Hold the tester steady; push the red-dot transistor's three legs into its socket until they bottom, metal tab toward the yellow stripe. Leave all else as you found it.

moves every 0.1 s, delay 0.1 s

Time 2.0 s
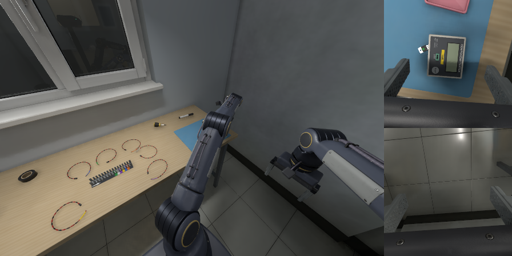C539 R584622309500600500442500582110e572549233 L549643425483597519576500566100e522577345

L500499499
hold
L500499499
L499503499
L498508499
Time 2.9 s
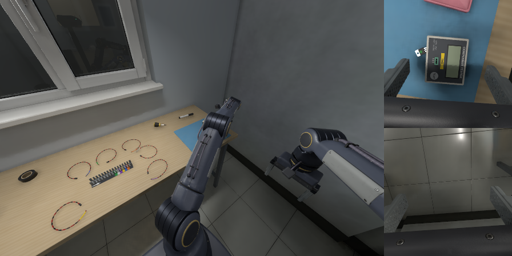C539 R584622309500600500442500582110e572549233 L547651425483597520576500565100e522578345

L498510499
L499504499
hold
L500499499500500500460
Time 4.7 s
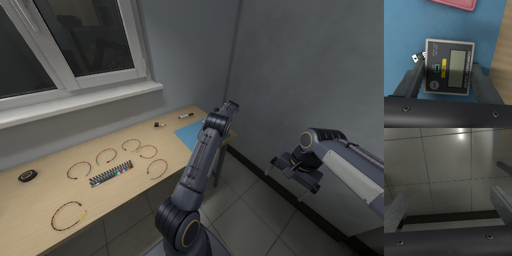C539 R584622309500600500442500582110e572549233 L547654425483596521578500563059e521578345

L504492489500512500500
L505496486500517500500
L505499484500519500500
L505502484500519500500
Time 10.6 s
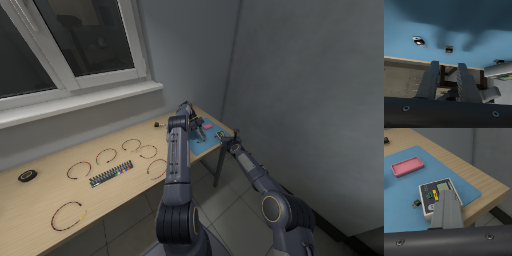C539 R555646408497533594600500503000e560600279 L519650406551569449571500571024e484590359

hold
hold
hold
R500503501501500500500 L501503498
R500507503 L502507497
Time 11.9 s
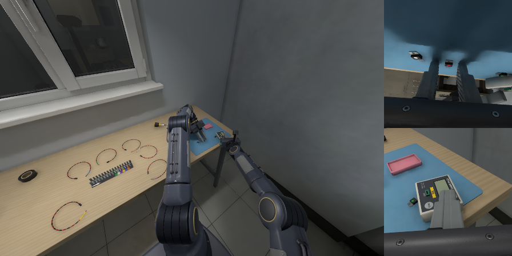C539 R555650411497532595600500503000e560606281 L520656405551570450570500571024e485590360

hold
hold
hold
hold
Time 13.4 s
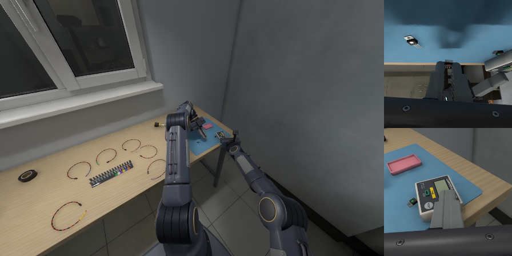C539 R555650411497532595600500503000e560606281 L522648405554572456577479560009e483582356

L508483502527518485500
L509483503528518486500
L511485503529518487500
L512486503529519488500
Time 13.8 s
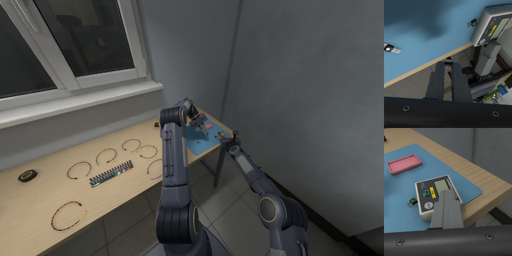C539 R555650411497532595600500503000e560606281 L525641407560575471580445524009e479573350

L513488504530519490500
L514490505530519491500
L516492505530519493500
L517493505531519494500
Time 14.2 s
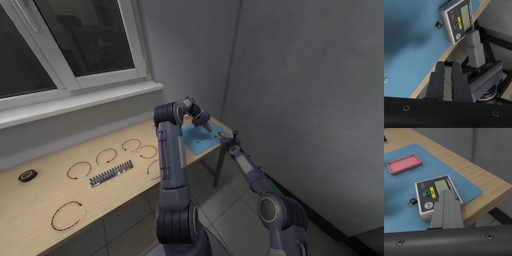C539 R555650411497532595600500503000e560606281 L532638409564576486572435476009e477567345

L517495505531519495500
L516497505531519496500
L516500505532519498500
L516502505532519499500
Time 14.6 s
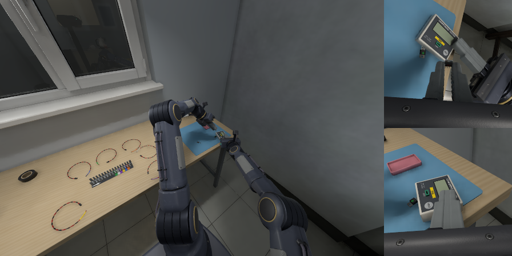C539 R555650411497532595600500503000e560606281 L539637412566575502555453431009e475563342

L515505505531518501500
L514508505531518502500
L512511503527515502500
L509513502520511502500
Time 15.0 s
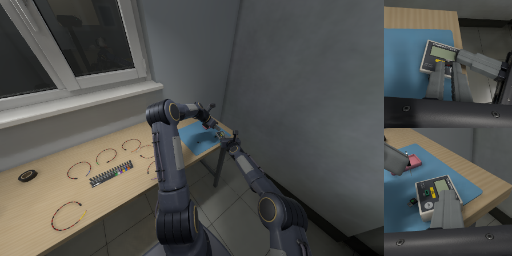C539 R555650411497532595600500503000e560606281 L545640414567572516535488407009e474563341

L507512501512507502500
L504511500506504501500
L501508499
L500505499
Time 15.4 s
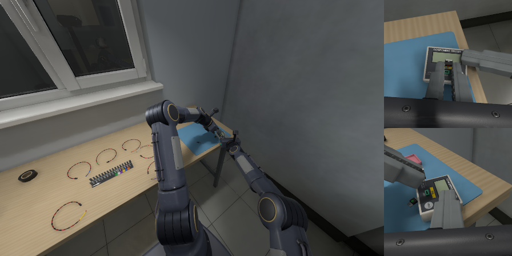C539 R555650411497532595600500503000e560606281 L546645415567571520529500404009e473565343

L500501499
hold
hold
L500500499
L500502499
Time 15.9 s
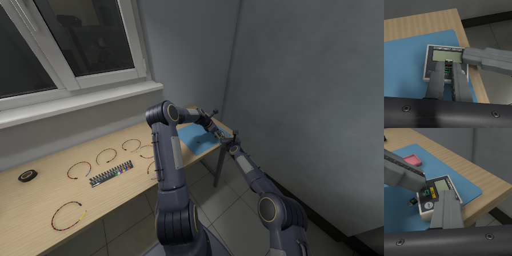C539 R555650411497532595600500503000e560606281 L546646415568571520529500404009e473566343

L499503499
L499504499501499501500
L500504499
L500504499
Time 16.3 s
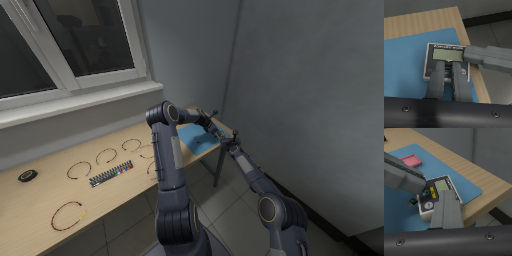C539 R555650411497532595600500503000e560606281 L546648415567571521530500404009e473566344

L499505499
L499505499
L499506499
L499507499
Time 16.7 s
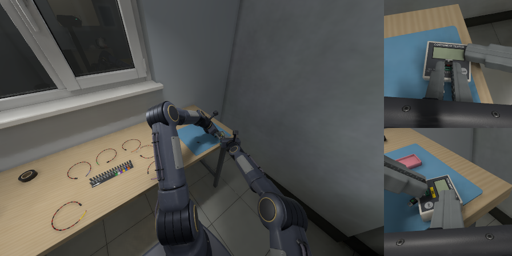C539 R555650411497532595600500503000e560606281 L546649415567571521530501404009e473567345

L499508499
L499509499499500501500
L499509499
hold
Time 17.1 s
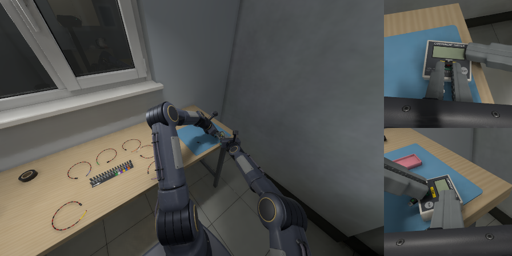C539 R555650411497532595600500503000e560606281 L547651415568571521529500404009e472568346

hold
L500503499
L500500499500500501510
L500499499500500501509
hold
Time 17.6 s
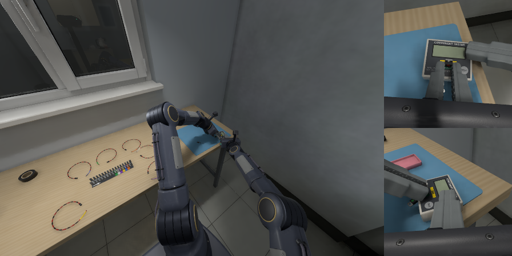C539 R555650411497532595600500503000e560606281 L546651415568571521529500404009e473568345

hold
L499498499
R499498496 L499494499
R500492493 L499487498
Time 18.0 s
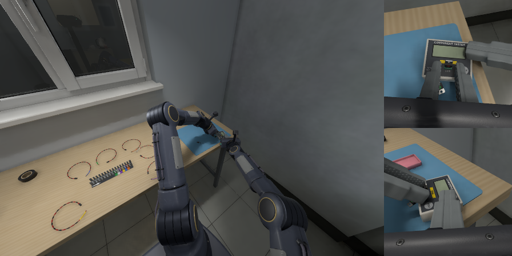C539 R555650411497532595600500503000e560605281 L546650415567571521529500404018e473567345

R501481486 L497476497
R501472477500500500540 L494467496500500500532
R500470470500500500540e519458482 L491461496
R501477469500500500540e517463480 L490464496
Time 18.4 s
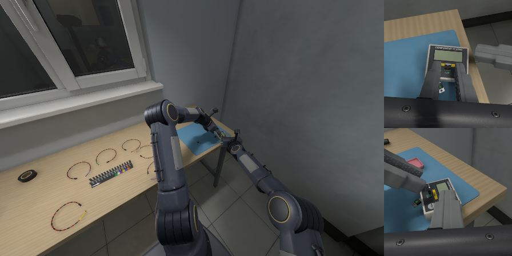C539 R555642404497532595600500503000e566592275 L545640414567571521530500404018e472562339

R501483474500500500540 L490472497
R500490483500500500540 L493483497
R500496492500500500530 L497493498
L499497499
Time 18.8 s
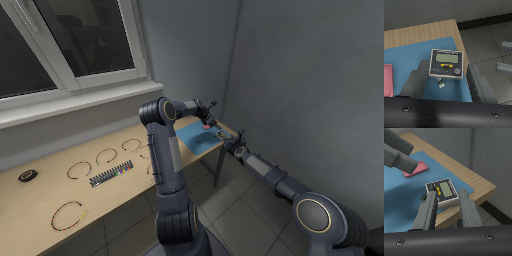C539 R556636396498532595600500503042e570584270 L541631413567571521530500404050e472558335

hold
R499498498
hold
hold
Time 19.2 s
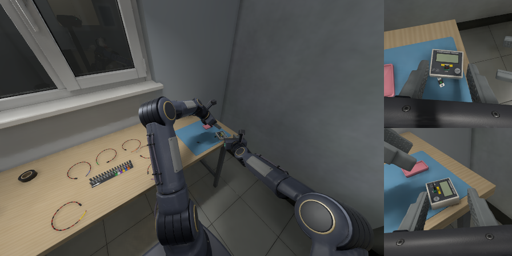C539 R556636395497532595600500503051e571583270 L541630413567571521530500404050e472558335

R500499499
hold
hold
hold
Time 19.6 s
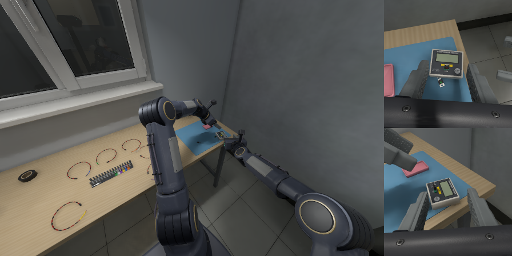C539 R556636395497532595600500503051e571583270 L541630413567571521530500404050e472558335

hold
hold
hold
hold
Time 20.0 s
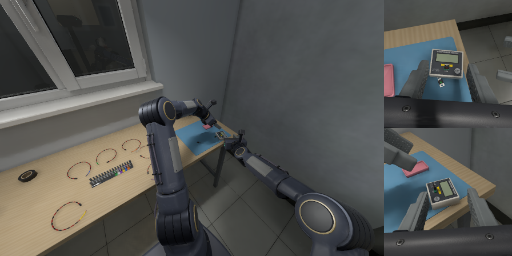C539 R556636395497532595600500503051e571583270 L541630413567571521530500404050e472558335

done
